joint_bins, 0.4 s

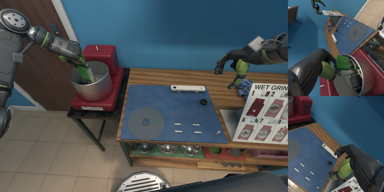R joints 91 90 -65 131 83 -82 43, 373 -345 330, 0 1 -100, 100 -2 0, 61, tips 15 9 124, 24 85 125, 6 85 126, -10 40 66, -22 39 60. L joints 70 32 -35 69 87 -95 -78, 588 201 287, 33 -6 -94, 18 98 0, 7, tips 15 -31 124, 16 -60 125, 7 -45 62, -10 -43 56, -22 -42 51. Torso joints 415. Base. Head -9 50. Camera 98 -12 620, 63 -10 -77, -15 -99 0

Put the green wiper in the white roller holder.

128 128 128 128 128 128 128 163 128 128 128 128 128 128 128 128 128 128 128 128 128 128 128 118 129 128 130 127 133 121 0 128 128 128 128 128 128 128 128 128 128 128 128 128 128 128 128 128 128 128 128 128
